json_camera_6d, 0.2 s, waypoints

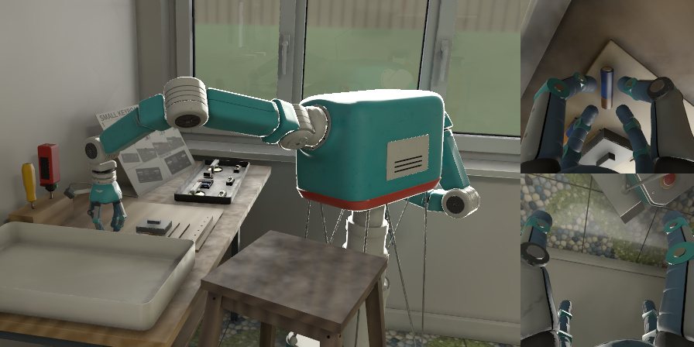R 425 232 1839, -3 97 25, -73 -20 66, 126, tips 0 -73 123, 72 0 123, 0 72 123, -72 0 123. L -404 140 1324, -2 96 29, -96 -10 28, 33, tips 0 23 123, 23 0 123, 0 -23 123, -23 0 123. Base. Camera 1291, 3 -96 -29
{"right": {"position": [0.425, 0.232, 1.839], "rotation": [-0.688, 0.164, -0.707, -0.725, -0.197, 0.660], "gripper": 0.126, "thumb": [0.000, -0.073, 0.123], "index": [0.072, 0.000, 0.123], "middle": [0.000, 0.072, 0.123], "ring": [-0.072, 0.000, 0.123]}, "left": {"position": [-0.404, 0.140, 1.324], "rotation": [-0.295, 0.271, -0.916, -0.955, -0.102, 0.277], "gripper": 0.033, "thumb": [0.000, 0.023, 0.123], "index": [0.023, 0.000, 0.123], "middle": [0.000, -0.023, 0.123], "ring": [-0.023, 0.000, 0.123]}, "base": [0.000, 0.000, 0.000]}

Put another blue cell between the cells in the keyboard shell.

{"right": {"position": [0.424, 0.232, 1.839], "rotation": [-0.688, 0.164, -0.707, -0.726, -0.196, 0.660], "gripper": 0.126, "thumb": [0.000, -0.073, 0.123], "index": [0.072, 0.000, 0.123], "middle": [0.000, 0.072, 0.123], "ring": [-0.072, 0.000, 0.123]}, "left": {"position": [-0.404, 0.152, 1.326], "rotation": [-0.295, 0.270, -0.917, -0.955, -0.103, 0.277], "gripper": 0.033, "thumb": [0.000, 0.023, 0.123], "index": [0.023, 0.000, 0.123], "middle": [0.000, -0.023, 0.123], "ring": [-0.023, 0.000, 0.123]}, "base": [0.000, 0.000, 0.000]}
